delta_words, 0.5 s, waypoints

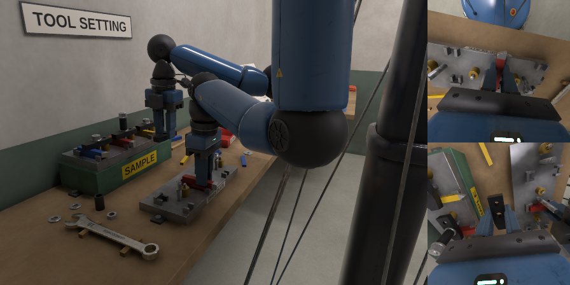R -131 239 756, 0 100 0, 89 0 -45, 27. L -17 318 635, 0 100 0, -45 0 -90, 15. Base. Camera 375, 1 33 94, 100 -3 0

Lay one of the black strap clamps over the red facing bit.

R right 0 tipaway 0 close 9 L left 4 down 6 away 2 tipaway 0 close 7 B500500500
